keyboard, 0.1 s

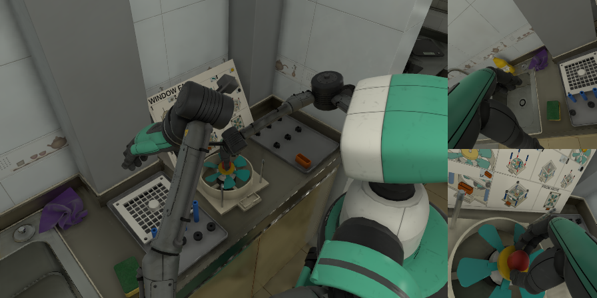R 11 845 827, -1 100 -1, -5 1 100, 30, tips 13 24 124, 24 69 125, 6 69 125, -10 41 56, -22 41 52. L -108 472 446, 0 100 0, 87 0 -49, 96, tips 15 12 123, 21 -106 124, 4 -106 125, -13 -107 122, -28 -104 102. Base. Camera 1719, 0 69 73, 100 -1 0

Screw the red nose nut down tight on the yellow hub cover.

R> q11 z3
